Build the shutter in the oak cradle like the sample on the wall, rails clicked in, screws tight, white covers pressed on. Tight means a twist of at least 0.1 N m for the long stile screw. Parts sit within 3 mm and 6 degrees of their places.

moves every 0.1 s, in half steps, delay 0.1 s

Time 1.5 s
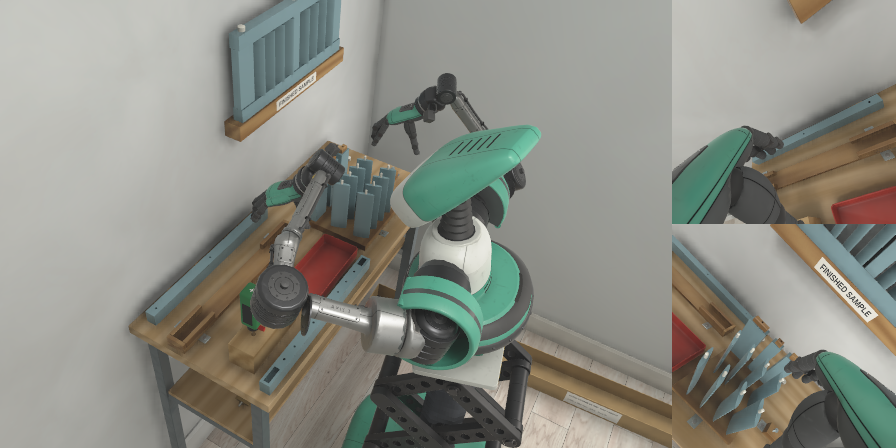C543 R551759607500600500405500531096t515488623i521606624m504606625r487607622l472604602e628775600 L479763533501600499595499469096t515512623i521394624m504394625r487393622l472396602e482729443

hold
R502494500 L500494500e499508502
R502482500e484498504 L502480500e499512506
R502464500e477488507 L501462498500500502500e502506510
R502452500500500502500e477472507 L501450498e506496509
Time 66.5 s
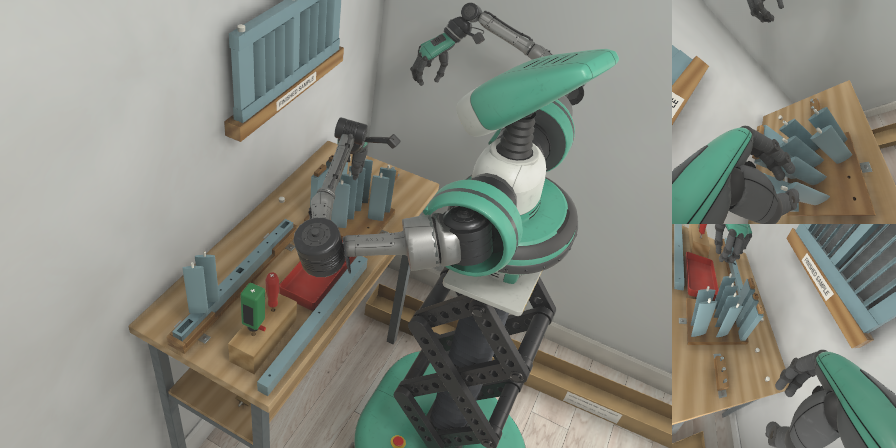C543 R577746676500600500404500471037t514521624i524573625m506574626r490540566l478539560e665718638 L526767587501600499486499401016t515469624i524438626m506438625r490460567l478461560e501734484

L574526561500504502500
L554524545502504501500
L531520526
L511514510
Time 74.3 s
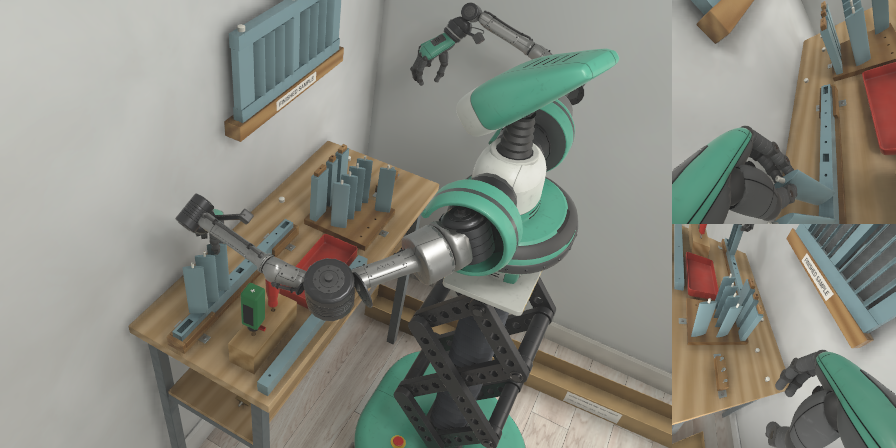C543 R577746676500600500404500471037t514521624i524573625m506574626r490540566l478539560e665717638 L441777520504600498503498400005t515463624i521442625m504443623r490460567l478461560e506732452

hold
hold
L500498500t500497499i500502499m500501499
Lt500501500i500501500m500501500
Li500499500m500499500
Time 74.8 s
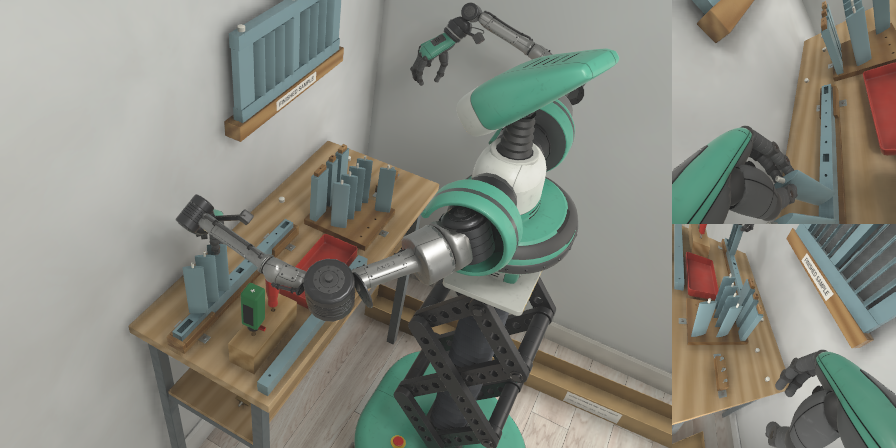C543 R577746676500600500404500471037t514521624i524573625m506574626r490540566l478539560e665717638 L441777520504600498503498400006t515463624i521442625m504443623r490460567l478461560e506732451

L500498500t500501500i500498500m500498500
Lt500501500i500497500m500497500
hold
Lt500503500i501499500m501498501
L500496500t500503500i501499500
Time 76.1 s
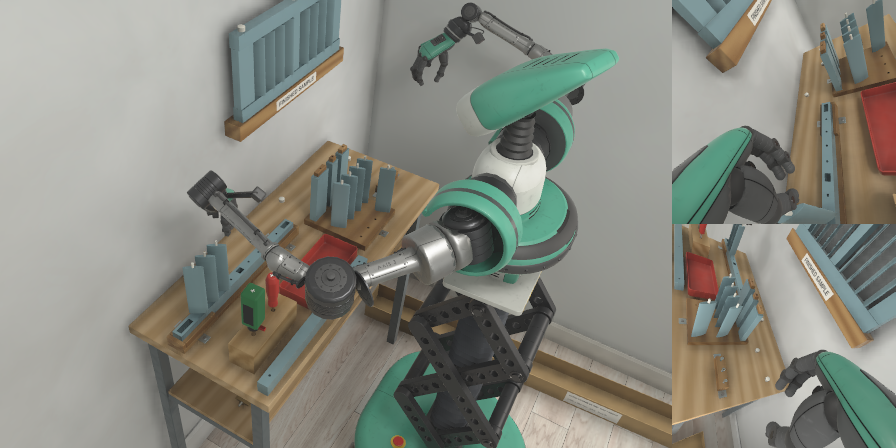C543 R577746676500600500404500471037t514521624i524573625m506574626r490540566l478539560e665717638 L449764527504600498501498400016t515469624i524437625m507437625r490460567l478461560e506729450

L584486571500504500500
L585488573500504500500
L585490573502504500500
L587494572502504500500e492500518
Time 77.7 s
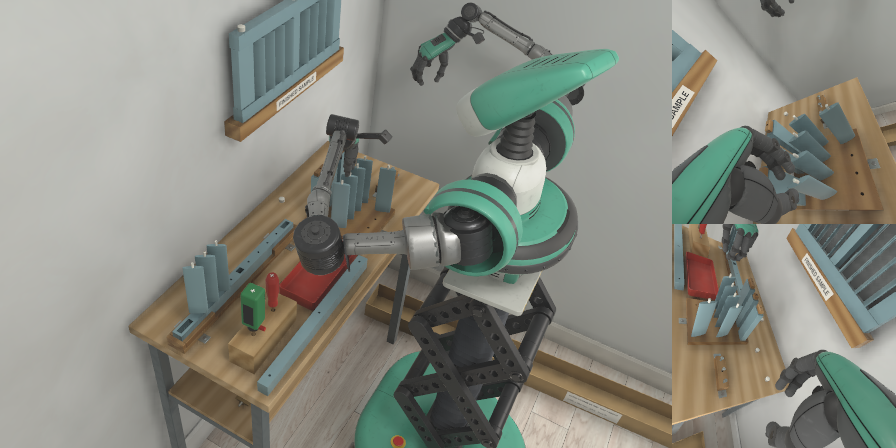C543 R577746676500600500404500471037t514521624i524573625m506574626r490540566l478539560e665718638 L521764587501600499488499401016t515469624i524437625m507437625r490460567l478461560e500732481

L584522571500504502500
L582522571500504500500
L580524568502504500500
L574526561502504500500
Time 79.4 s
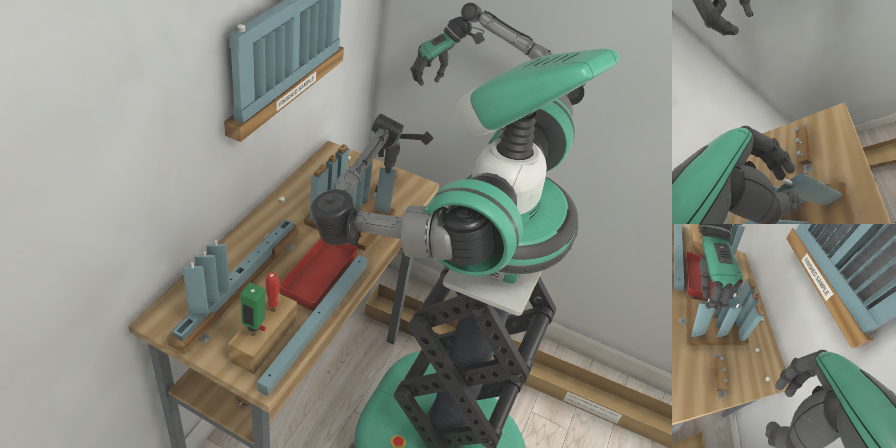C543 R577746676500600500404500471037t514521624i524573625m506574626r490540566l478539560e665717638 L549780610500600499484500401016t515469624i524437625m507437625r490460567l478461560e509739510

L500514498
hold
hold
hold
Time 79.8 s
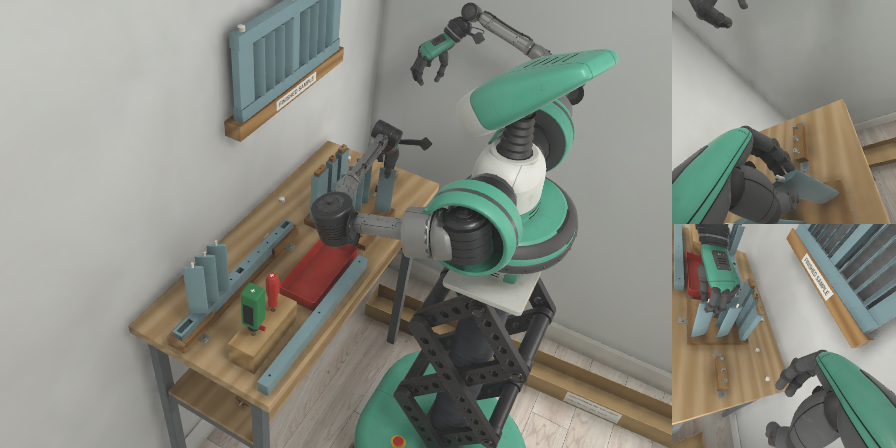C543 R577746676500600500404500471037t514521624i524573625m506574626r490540566l478539560e665718638 L549784610500600500484500401016t515469624i524437625m507437625r490460567l478461560e509739510

Lt500496500i499504499m499504499
hold
Lt501496500m499504499
Lt501495499i499504499m499504498
Lt501494499
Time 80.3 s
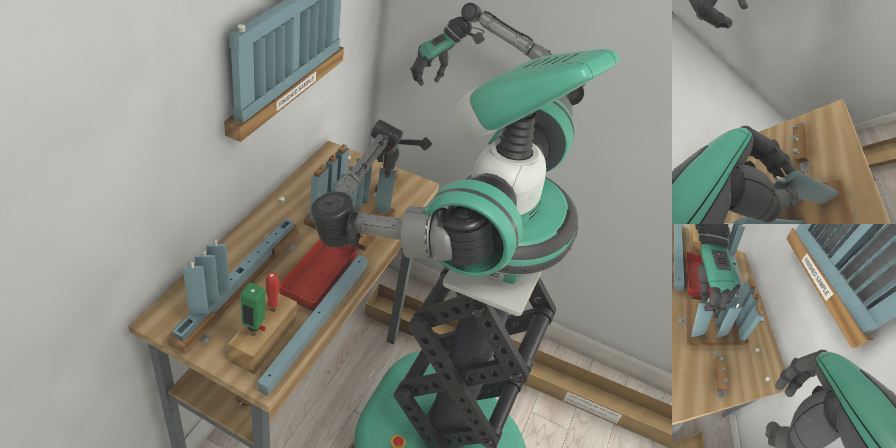C543 R577746676500600500404500471037t514521624i524573625m506574626r490540566l478539560e665718638 L549784610500600499484500401008t515465624i523441624m505441624r490460567l478461560e509739510

Lt501494498i499504498m499504498
Lt501493498
Lt500493498
Li499503499m500504498
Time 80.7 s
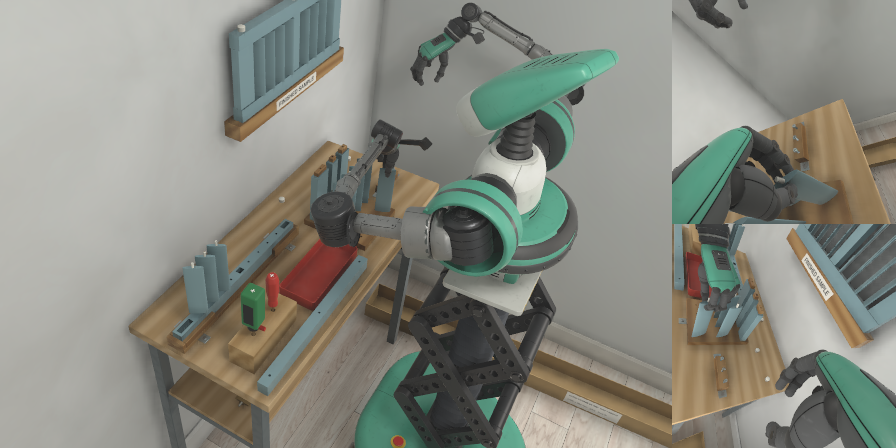C543 R577746676500600500404500471037t514521624i524573625m506574626r490540566l478539560e665718638 L549784610500600499484500401005t515463624i522442623m504443623r490460567l478461560e509739510

hold
hold
L500478500i500504499
L500458498
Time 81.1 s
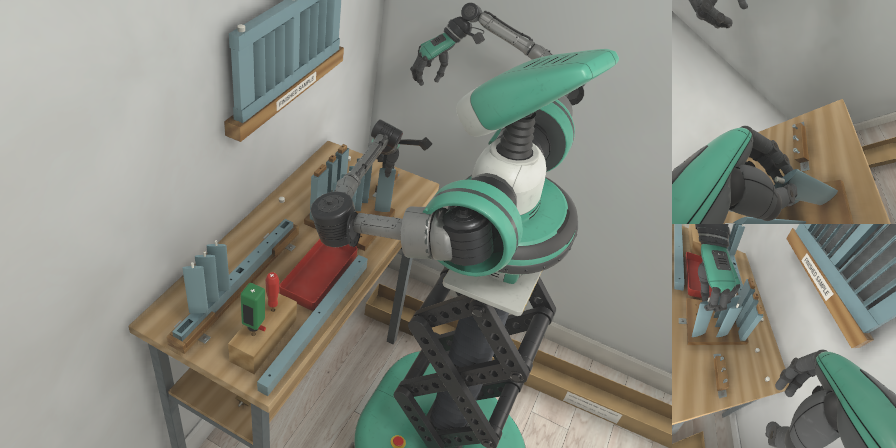C543 R577746676500600500404500471037t514521624i524573625m506574626r490540566l478539560e665718638 L549783610500600499484499401005t515463624i521442623m504444623r490460567l478461560e509739510

L493456487
L479466470500498500500
L459470446500496498500
L443472425500496498500
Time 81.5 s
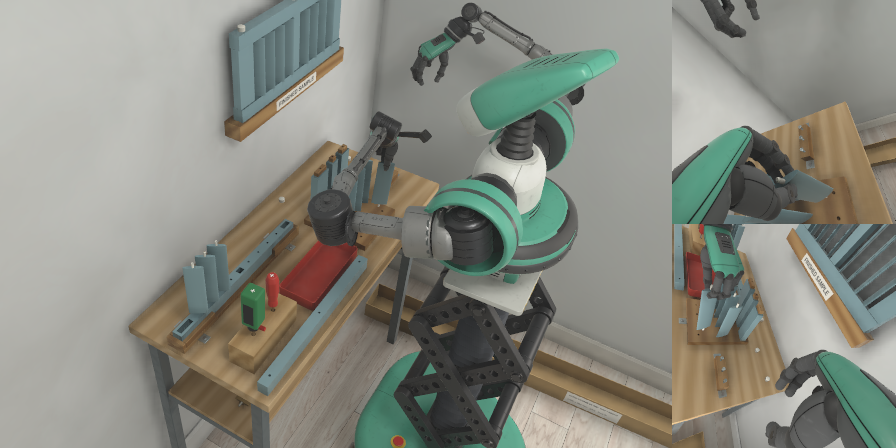C543 R578746676500600500404500471037t514521624i524573625m506574626r490540566l478539560e665718638 L546775606500600500485500401005t515463624i522442623m504444622r490460567l478461560e507736507

L435474415498496500500
L432476413498496500500e478482405
L429480416498496499500
L425484417
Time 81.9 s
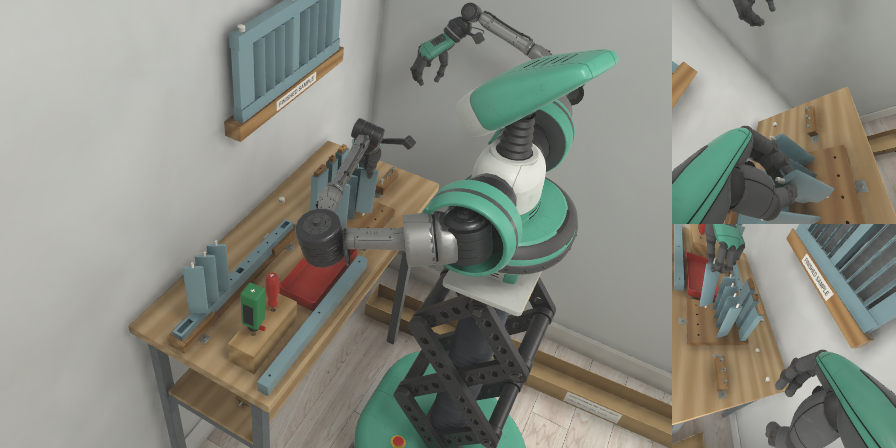C543 R577746676500600500404500471037t514521624i524573625m506574626r490540566l478539560e665718638 L532770589501600500488500401005t515463624i522442623m504444622r490460567l478461560e501734489

L420486420498496499500
L417490425
L411494428498496499500
L408494433500496500500
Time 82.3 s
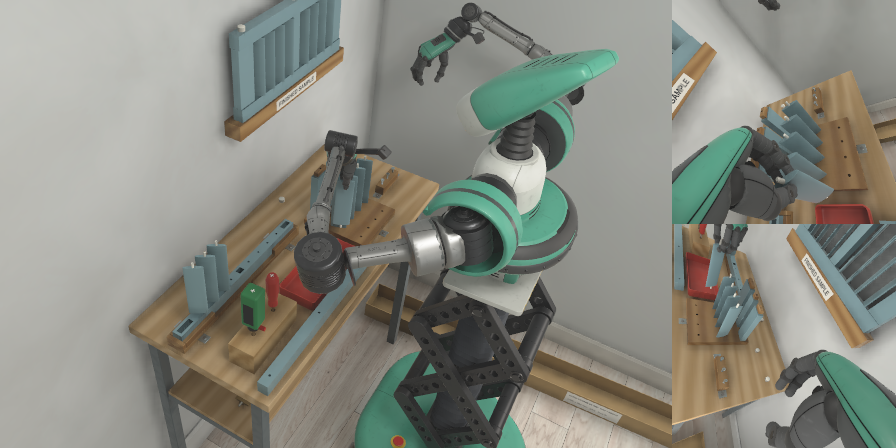C543 R577746676500600500404500471037t514521624i524573625m506574626r490540566l478539560e665718638 L515767573502600499490499400005t515463624i522442623m504444622r490460567l478461560e501732469

L407494436500496500500e514486439
L407492438498496499500e513484450
L406490440498494499500e511486460
L406490440e511492467
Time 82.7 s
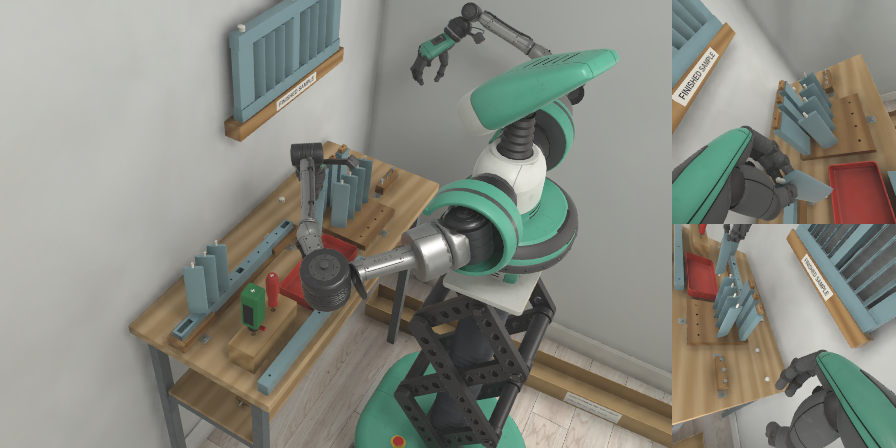C543 R577746676500600500404500471037t514521624i524573625m506574626r490540566l478539560e665717638 L496766560503600499494499400005t515463624i522442623m504444622r490460567l478461560e504730456

L404490440500496500500e510492473
L404492440500496500500
L406496440498494499500
L406498442
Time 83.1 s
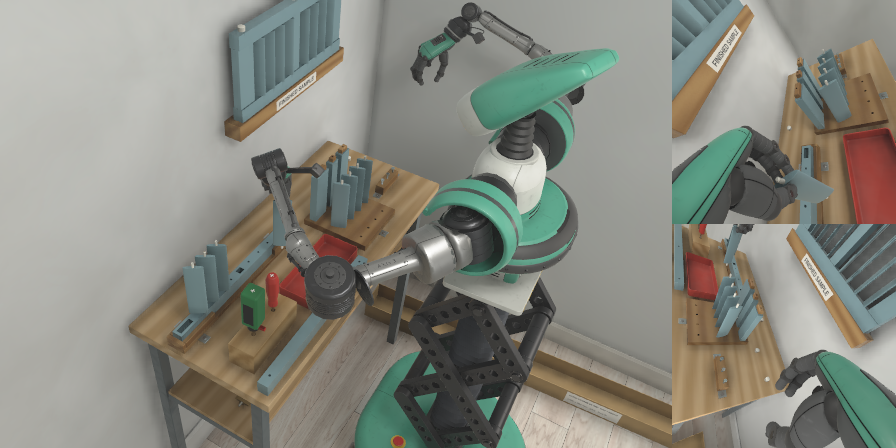C543 R577746676500600500404500471037t514521624i524573625m506574626r490540566l478539560e665717638 L476764548503600499497499400005t515463624i522442623m504444622r490460567l478461560e506728450

L406502440498496500500
L408508441500496500500
L413516444500496500500
L421522451498496500500
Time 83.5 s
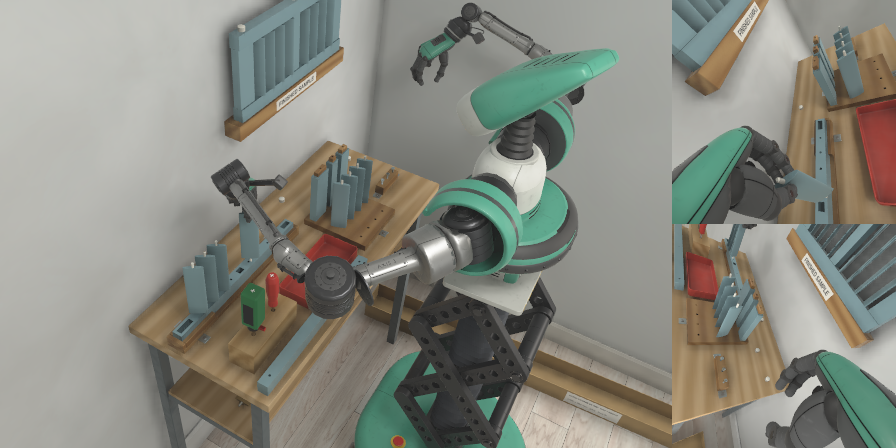C543 R577746676500600500404500471037t514521624i524573625m506574626r490540566l478539560e665717638 L456765535504600498500498400005t515463624i522442623m504444622r490460567l478461560e506729450

L447522465498496500500
L471520482
L490516494
L498510499e500496498
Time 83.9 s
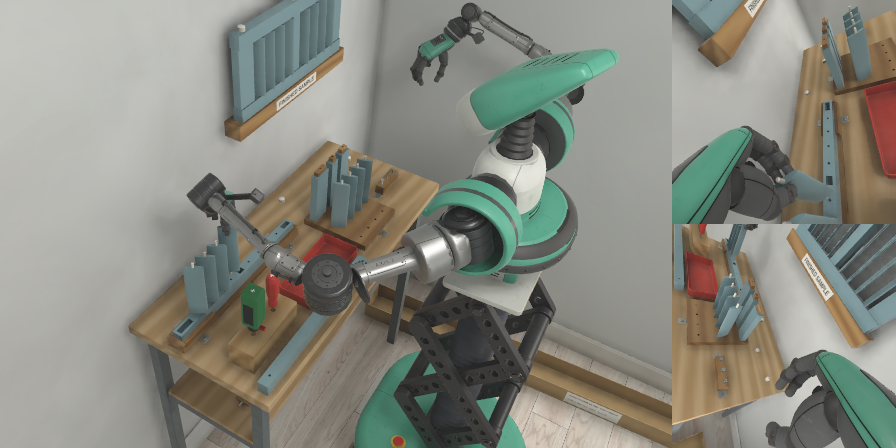C543 R577746676500600500404500471037t514521624i524573625m506574626r490540566l478539560e665717638 L446770529505600498502498400005t515463624i522442623m504444622r490460567l478461560e505730453

hold
L500502500
hold
hold
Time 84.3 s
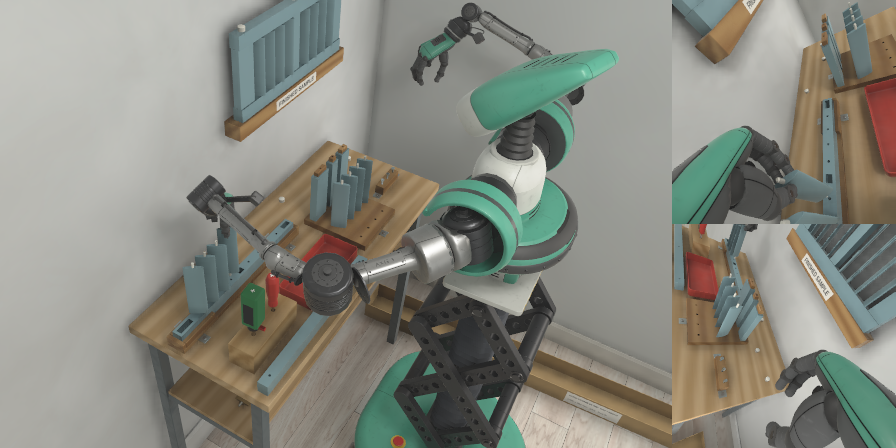C543 R577746676500600500404500471037t514521624i524573625m506574626r490540566l478539560e665718638 L446771529504600498502497400005t515463624i522442623m504444622r490460567l478461560e505729453

hold
hold
hold
L502498501
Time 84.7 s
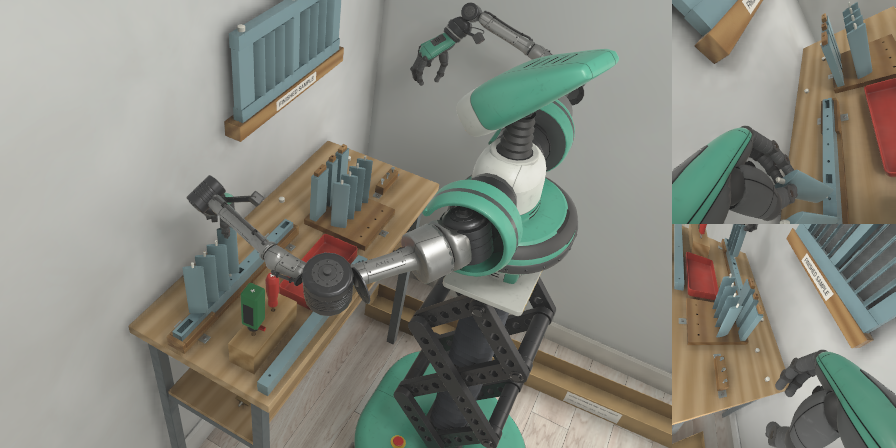C543 R577746676500600500404500471037t514521624i524573625m506574626r490540566l478539560e665718638 L446771529504600497502497400005t515463624i522442623m504444622r490460567l478461560e505729453

hold
hold
hold
L503500493
L503502487
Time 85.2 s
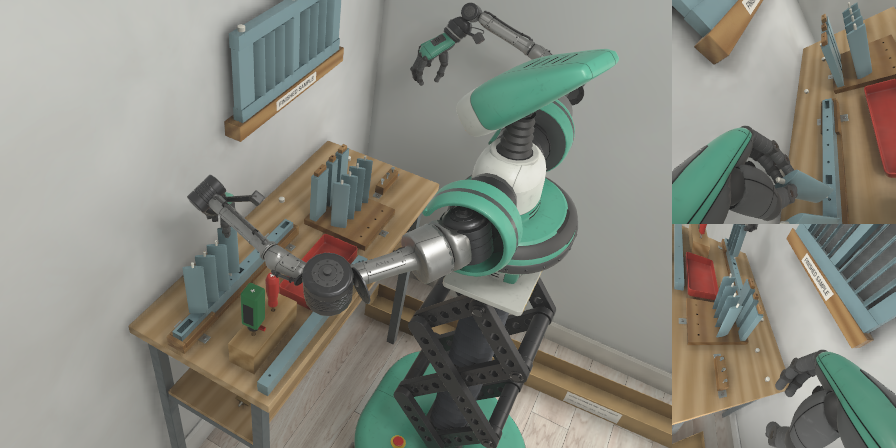C543 R577746676500600500404500471037t514521624i524573625m506574626r490540566l478539560e665718638 L446771529504600497502497400005t515463624i522442623m504444622r490460567l478461560e505729453

L502504489
L499504496
L500506500
L499508502
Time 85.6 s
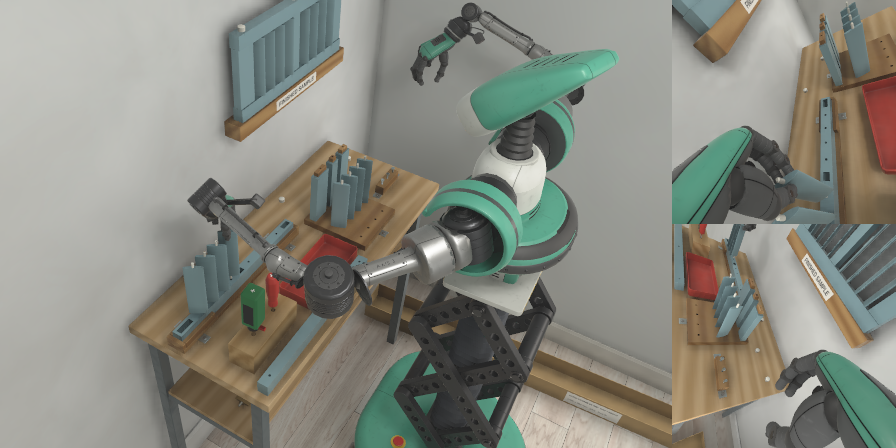C543 R577746676500600500404500471037t514521624i524573625m506574626r490540566l478539560e665718638 L447772528504600498502497400005t515463624i522442623m504444622r490460567l478461560e505730451

L499512502
L501516504498502499500
L501518506496504499500
L500514510494504501500
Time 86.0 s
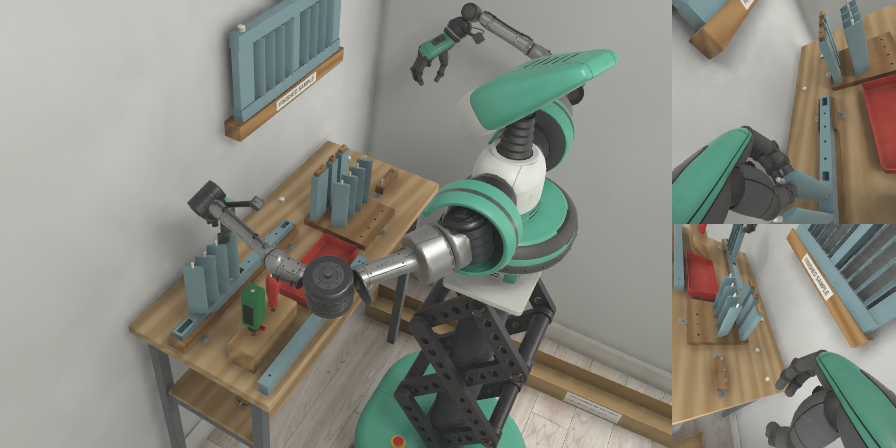C543 R577746676500600500404500471037t514521624i524573625m506574626r490540566l478539560e665718638 L447774528505600497501497400005t515463624i522442623m504444622r490460567l478461560e505730452

L500508508
L500502502498502500500
hold
hold
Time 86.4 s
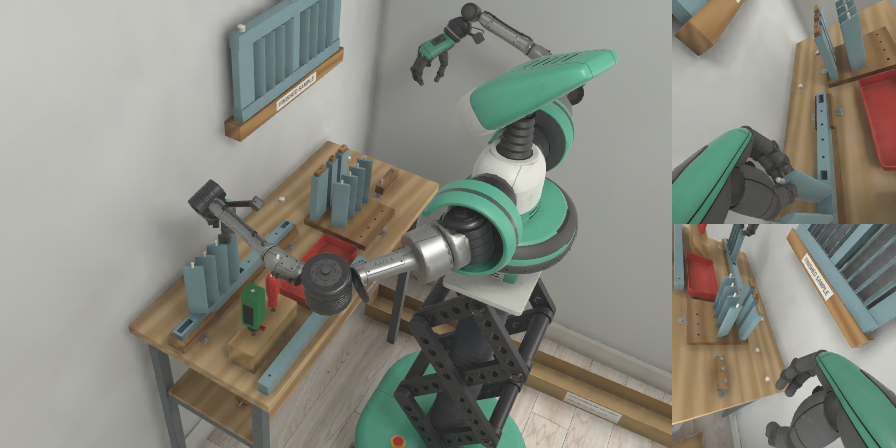C543 R577746676500600500404500471037t514521624i524573625m506574626r490540566l478539560e665718638 L446777529504600494499494400005t515463624i522442623m504444622r490460567l478461560e504731454

L500498500t500495499i500503499m500503499
L500496500t500498500i500501500m500501500
Lt500501500i500499500m500499500
Li500498500m500498500
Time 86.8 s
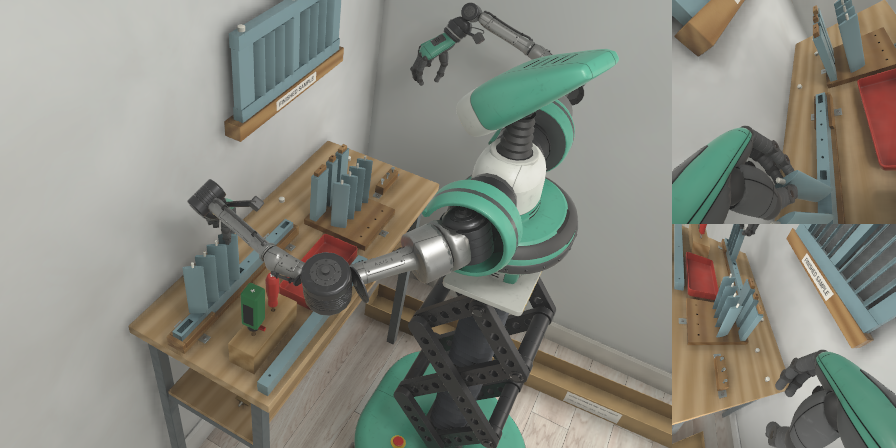C543 R577746676500600500404500471037t514521624i524573625m506574626r490540566l478539560e665718638 L447776529504600494499494400006t515464624i522442624m504444623r490460567l478461560e504731454

Lt500501500
L500500500t500501500
hold
L500496500t500503500i501499501m501499501
L500478500t500503500m502497502
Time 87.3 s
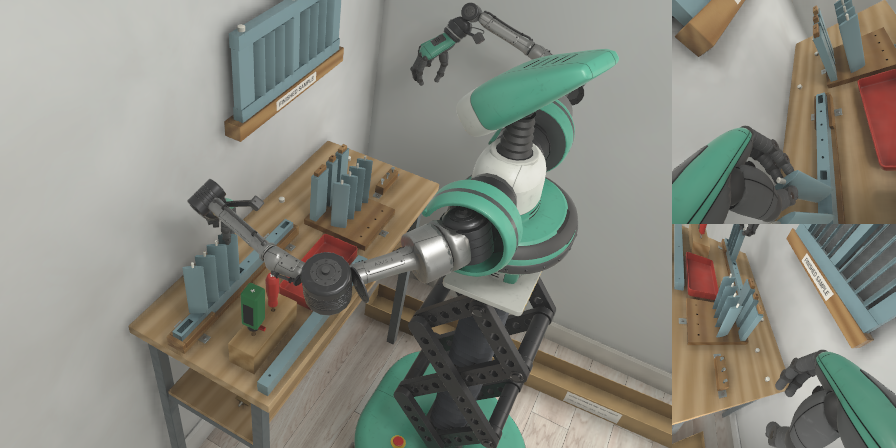C543 R577746676500600500404500471037t514521624i524573625m506574626r490540566l478539560e665718638 L446776529504600494499494400009t515465624i522440624m504442623r490460567l478461560e504731454

L502458500t500503500i501498501m502496502
L505454503
L514458509
L535468529500502500500
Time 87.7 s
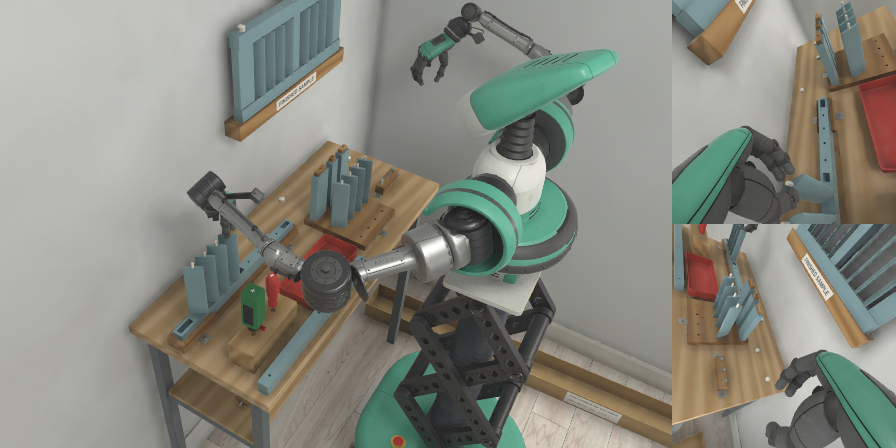C543 R577746676500600500404500471037t514521624i524573625m506574626r490540566l478539560e665718638 L447770530504600494499494400015t515469624i523438625m506438625r490460567l478461560e504729454

L558476546500504500500i501499500m500499500
L574482561502504501500e503496493
L581486567502504501500e500494498
L586490570502504500500
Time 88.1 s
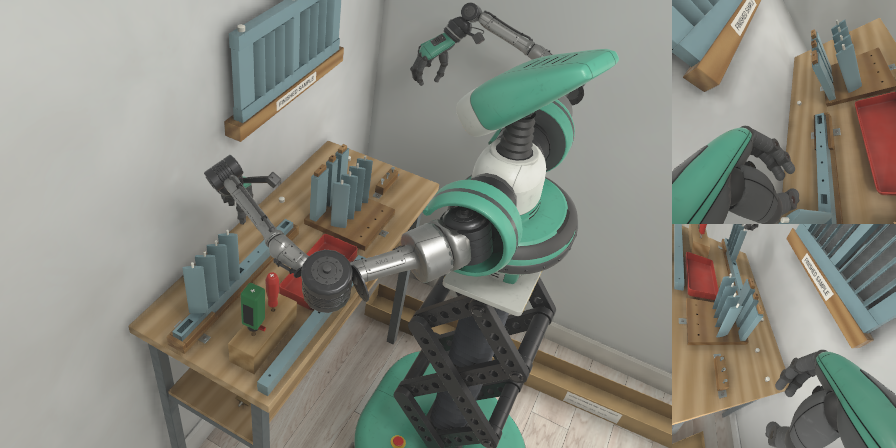C543 R577746676500600500404500471037t514521624i524573625m506574626r490540566l478539560e665717638 L457764538503600494497494400016t515469624i524438625m506437625r490460567l478461560e504728453

L587496572502506500500
L583500573502506501500
L581508575502506501500
L579512576504508499500
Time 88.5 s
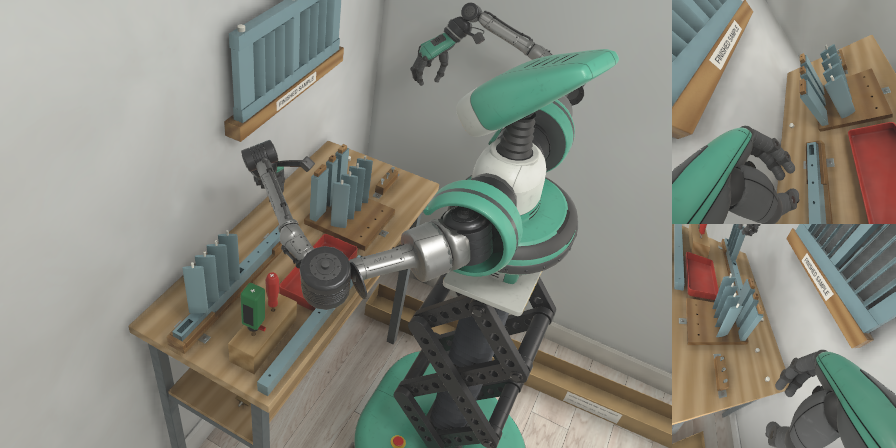C543 R577746676500600500404500471037t514521624i524573625m506574626r490540566l478539560e665718638 L475763553502600495493496400017t515469624i524437625m506437625r490460567l478461560e503728456

L579512576504508499500e490506544
L579512576502508501500e491504547
L579512576502506501500e490504556
L579516576502506501500
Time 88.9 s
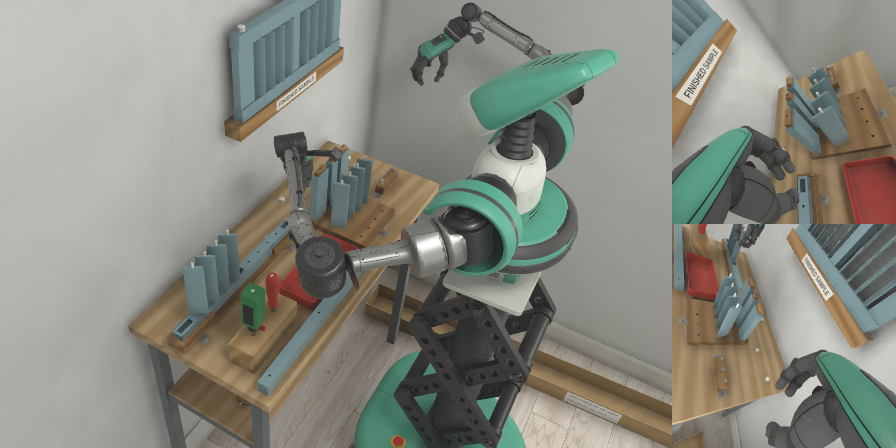C543 R577746676500600500404500471037t514521624i524573625m506574626r490540566l478539560e665717638 L492766569501600497488497401017t515469624i524437625m506437625r490460567l478461560e501730465

L577520574502504501500
L577520572504504501500
L571522566502504500500
L550520548
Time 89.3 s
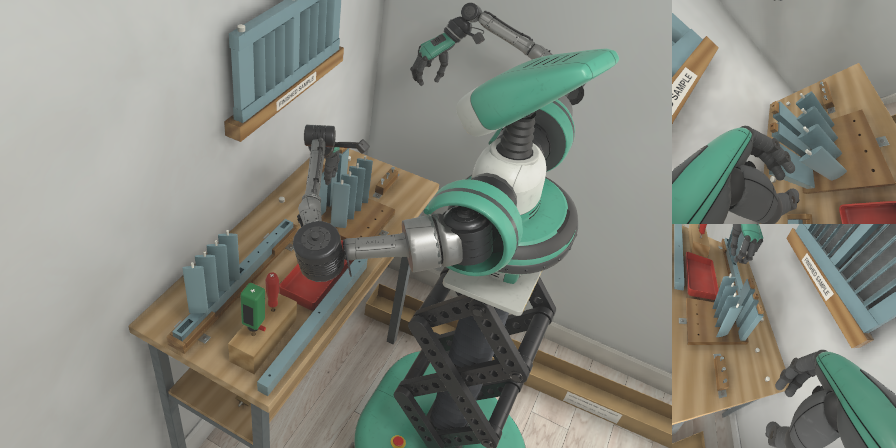C543 R577746676500600500404500471037t514521624i524573625m506574626r490540566l478539560e665717638 L508770584501600498484499401017t515469624i524437625m506437625r490460567l478461560e500732478

L529518528502502500500
L511514510
L502510501
hold
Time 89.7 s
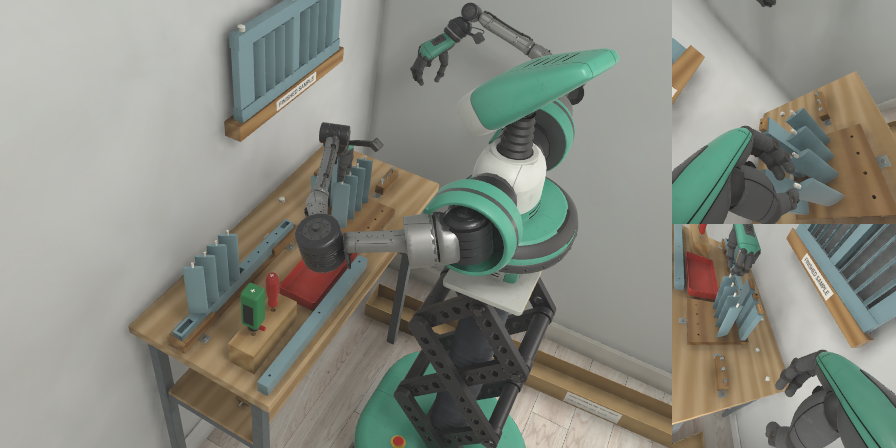C543 R578746676500600500404500471037t514521624i524573625m506574626r490540566l478539560e665717638 L516773592501600499483499402017t515469624i524437625m506437625r490460567l478461560e501735485

hold
hold
hold
L500514500500498500500
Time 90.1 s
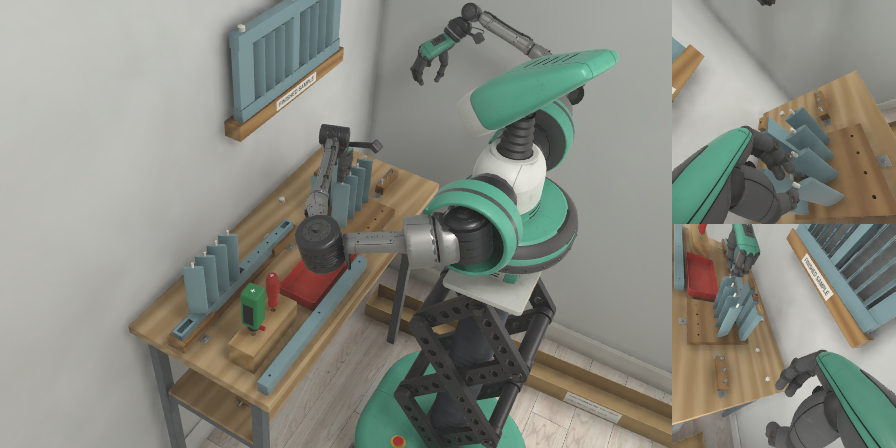C543 R577746676500600500404500471037t514521624i524573625m506574626r490540566l478539560e665717638 L516774591501600499483499402017t515469624i524437625m506437625r490460567l478461560e501735485

L500528500500498502500
L500536498500498502500e501508496
L500532498
L500528500
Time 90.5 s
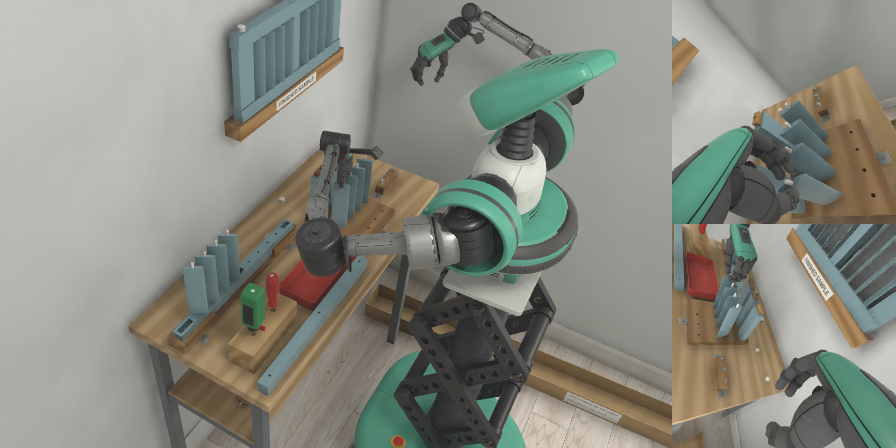C543 R577746676500600500404500471037t514521624i524573625m506574626r490540566l478539560e665718638 L516780591500600499484499401017t515469624i524437625m506437625r490460567l478461560e501737485

L500524500
L500514500
hold
hold
